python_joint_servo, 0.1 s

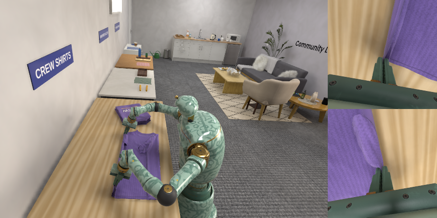R joints 90 50 -68 110 103 -110 1, 585 -241 873, 34 2 -94, 94 -1 34, 3. L joints 102 53 -83 108 104 -101 -5, 589 261 874, 33 1 -94, -94 1 -33, 2. Torso joints 182. Base. Camera 453 1035 1781, -11 -88 -46, -99 7 9
right.servo_j([1.576, 0.876, -1.181, 1.915, 1.804, -1.925, 0.013])
right.gripper.move(0.003)
left.servo_j([1.788, 0.934, -1.448, 1.884, 1.817, -1.756, -0.081])
left.gripper.move(0.002)
torso.move(0.182)
base.move(0.000, 0.000, 0.000)

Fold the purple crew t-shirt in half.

right.servo_j([1.537, 0.934, -1.178, 2.041, 1.726, -1.888, 0.061])
right.gripper.move(0.001)
left.servo_j([1.757, 1.002, -1.451, 2.028, 1.722, -1.721, -0.013])
left.gripper.move(0.001)
